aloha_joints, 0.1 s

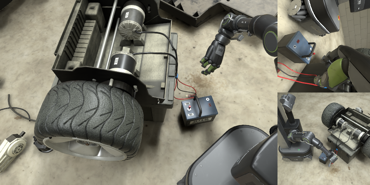R joints 126 23 -16 74 -143 84 -5, 472 -238 268, 36 35 -86, -67 74 2, 37, tips 16 23 113, 26 77 114, 7 77 115, -12 46 64, -26 44 58. Torso joints 125. Camera 172 295 1119, 42 -23 -88, -63 -77 -10
[2.208, 0.393, -0.280, 1.287, -2.501, 1.467, -0.090, 0.45, 0.016, 0.023, 0.113, 0.026, 0.077, 0.114, 0.007, 0.077, 0.115, -0.012, 0.046, 0.064, -0.026, 0.044, 0.058, 0.125]

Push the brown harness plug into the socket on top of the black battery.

[2.200, 0.355, -0.307, 1.285, -2.481, 1.477, -0.122, 0.45, 0.016, 0.023, 0.113, 0.026, 0.077, 0.114, 0.007, 0.078, 0.114, -0.012, 0.046, 0.063, -0.026, 0.044, 0.058, 0.125]
